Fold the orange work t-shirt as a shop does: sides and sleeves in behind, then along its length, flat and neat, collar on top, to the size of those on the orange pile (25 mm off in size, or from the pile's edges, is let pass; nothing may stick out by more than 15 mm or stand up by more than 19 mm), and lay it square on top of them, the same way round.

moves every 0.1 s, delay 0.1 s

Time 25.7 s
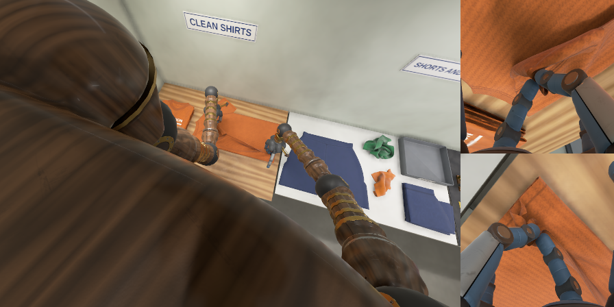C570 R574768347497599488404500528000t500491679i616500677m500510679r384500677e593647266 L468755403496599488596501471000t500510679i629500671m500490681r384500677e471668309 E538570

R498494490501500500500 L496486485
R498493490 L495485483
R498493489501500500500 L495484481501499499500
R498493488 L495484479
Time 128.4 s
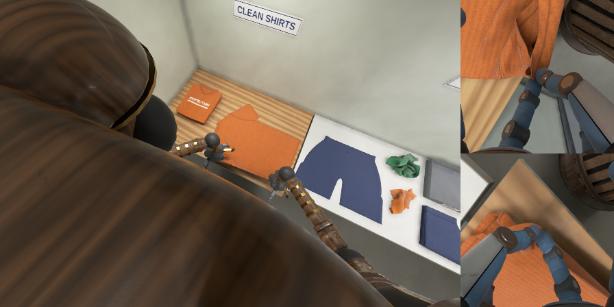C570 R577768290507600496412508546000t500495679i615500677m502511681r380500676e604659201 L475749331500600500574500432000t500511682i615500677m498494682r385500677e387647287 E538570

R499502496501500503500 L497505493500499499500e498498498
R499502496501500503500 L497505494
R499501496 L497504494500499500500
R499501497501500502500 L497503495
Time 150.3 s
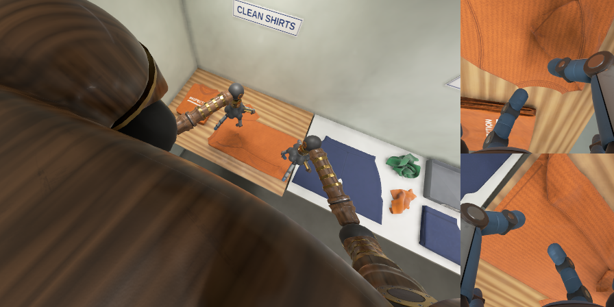C570 R598743325500600500411500546051t500465679i646500657m500535679r354500658e611655222 L506729392500600500547500412045t500532679i646500657m500467679r355500658e423656328 E538570

R505488506
R506485507
R506482509
R506480511
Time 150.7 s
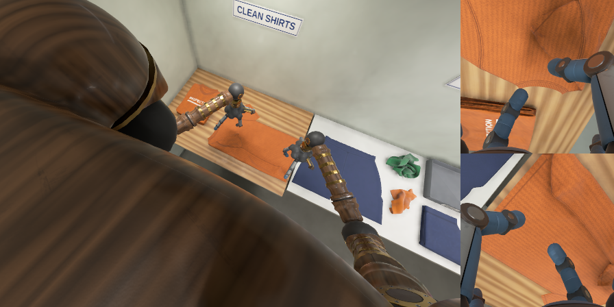C570 R600737328500600500411500546051t500465679i646500657m500535679r354500658e613653224 L506729392500600500547500412045t500532679i646500657m500467679r355500658e423656328 E538570

R507479512
R509477513
R510476514
R509475515
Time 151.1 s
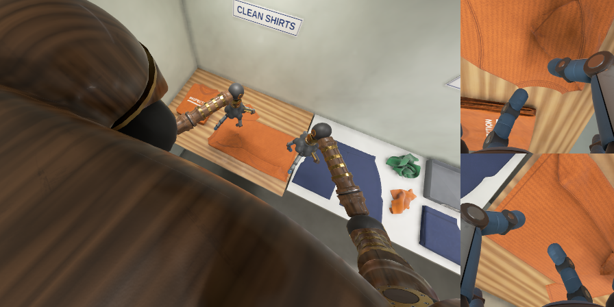C570 R603727334500600500411500546051t500465679i646500657m500535679r354500658e616650230 L506729392500600500547500412045t500532679i646500657m500467679r355500658e423656328 E538570

R511474517
R511474518
R512474519
R512474519
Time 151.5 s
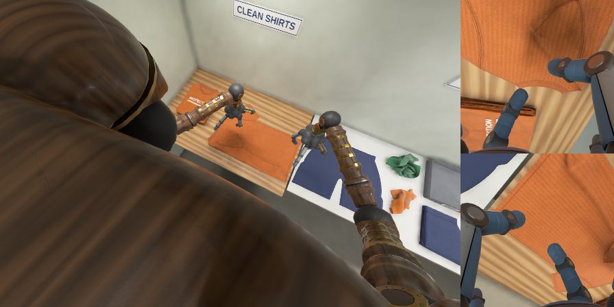C570 R608716342500600500411500546051t500465679i646500657m500535679r354500658e621644237 L506729392500600500547500412045t500532679i646500657m500467679r355500658e423656328 E538570

R512474521
R513475522
R513477521e510478525
R513478521e508478525
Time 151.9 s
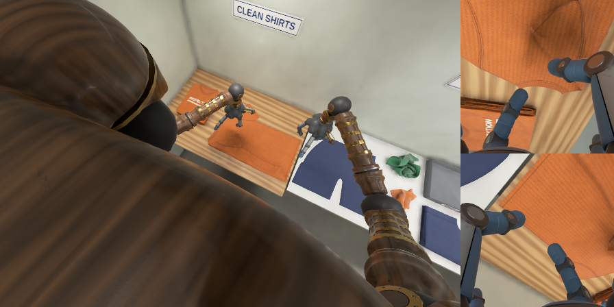C570 R614705352500600500411500546051t500465679i646500657m500535679r354500658e624637247 L506729392500600500547500412045t500532679i646500657m500467679r355500658e423656328 E538570

R513478522
R513480521
R513482520
R511483518
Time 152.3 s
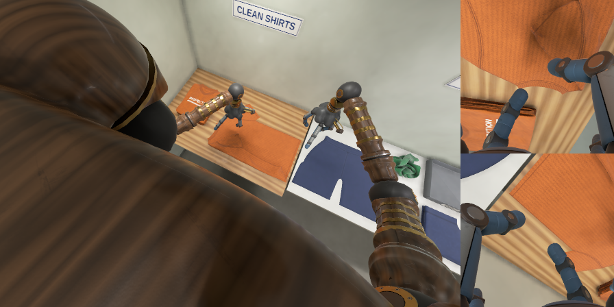C570 R620697362500600500411500546051t500465679i646500657m500535679r354500658e627628256 L506730391500600500547500412045t500532679i646500657m500467679r355500658e422656328 E538570

R510484517
R510486516
R509487514
R507489512
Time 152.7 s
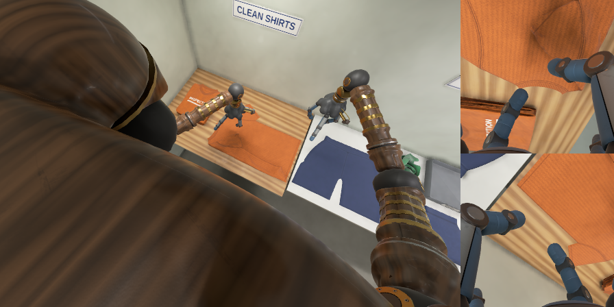C570 R624690370500600500411500546051t500465679i646500657m500535679r354500658e627621264 L506730391500600500547500412045t500532679i646500657m500467679r355500658e422656328 E538570

R507490509
R505492507
R503495503
hold
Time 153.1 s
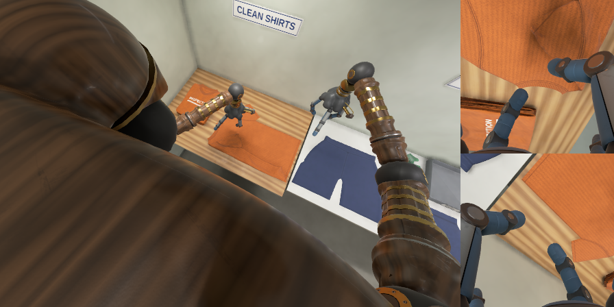C570 R627687375500600500411500546051t500465679i646500657m500535679r354500658e627617269 L506730391500600500547500412045t500532679i646500657m500467679r355500658e422656327 E538570

hold
R500499498
hold
R500499498
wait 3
L499499498
L499500497500501500500
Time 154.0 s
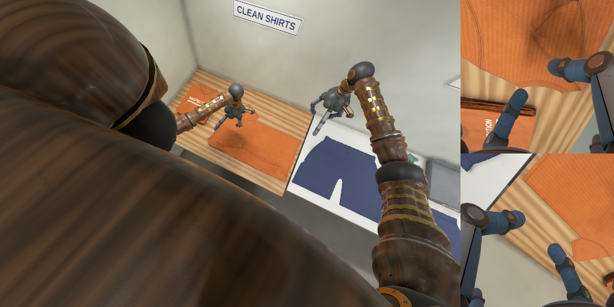C570 R627687375500600500411500546051t500465679i646500657m500535679r354500658e627617269 L506730391500600500547500412045t500532679i646500657m500467679r355500658e422656328 E538570

L498501496
L497501496500501501500e503502499
L497502495e504504497
L497503494500502500500e504504495
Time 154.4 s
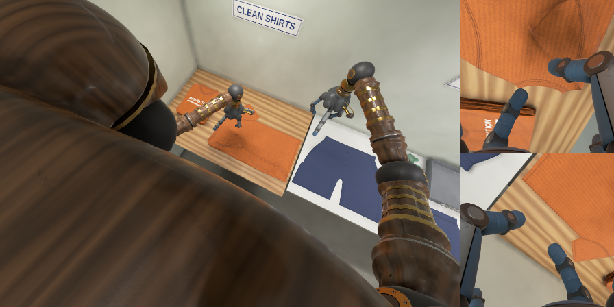C570 R627687375500600500411500546051t500465679i646500657m500535679r354500658e627617269 L505730390500600500546500411045t500532679i646500657m500467679r355500658e422657327 E538570

L496503493500502500500e503504493
L496503492500502501500e504504492
L496504492501502501500e504505492
L496504492501503501500e504505490
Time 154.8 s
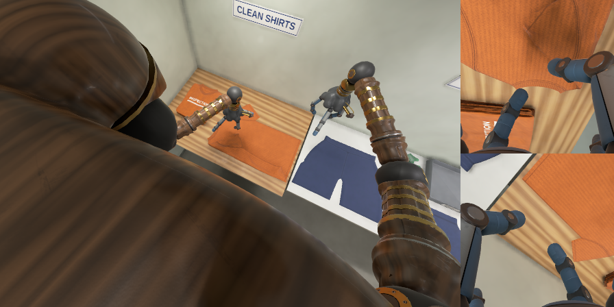C570 R627687375500600500411500546051t500465679i646500657m500535679r354500658e627617270 L503732388499600500543501410045t500532679i646500657m500467679r355500658e422659322 E538570

L496504491500503501500e505506489
L496504491500503500500e506506488
L497504490500503500500e507507486
L497503491501503501500e509507486
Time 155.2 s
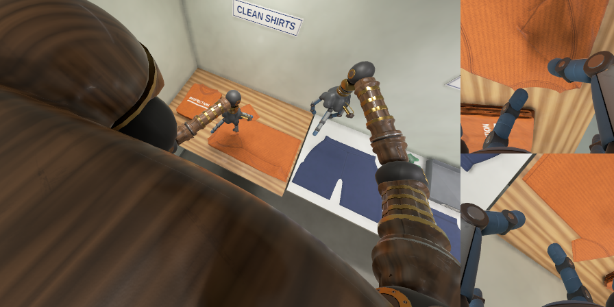C570 R627687375500600500411500546051t500465679i646500657m500535679r354500658e627617270 L502734385499600501539501408045t500532679i646500657m500467679r355500658e423661316 E538570

L499503490501504501500e510508486
L499502491501504501500e511508485
L501502490501504500500e513508484
L501502491500504500500e515507484
